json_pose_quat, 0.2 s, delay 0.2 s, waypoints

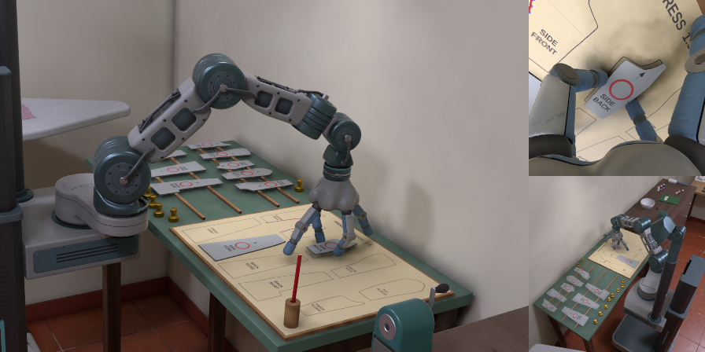R 512 -308 18, 0 0 -100, 4 -100 0, 42, tips 0 -30 158, 112 0 147, 0 32 158, -112 0 147. Base. Camera -473 -1566 770, 50 79 -35, 86 -51 7
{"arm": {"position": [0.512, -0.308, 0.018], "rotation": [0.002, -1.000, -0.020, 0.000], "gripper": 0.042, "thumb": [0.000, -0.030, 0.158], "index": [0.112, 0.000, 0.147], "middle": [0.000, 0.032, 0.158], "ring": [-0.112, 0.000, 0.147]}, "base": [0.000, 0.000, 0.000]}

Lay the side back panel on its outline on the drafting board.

{"arm": {"position": [0.511, -0.305, 0.018], "rotation": [0.001, -1.000, -0.020, 0.000], "gripper": 0.028, "thumb": [0.000, -0.028, 0.157], "middle": [0.000, 0.028, 0.157]}}
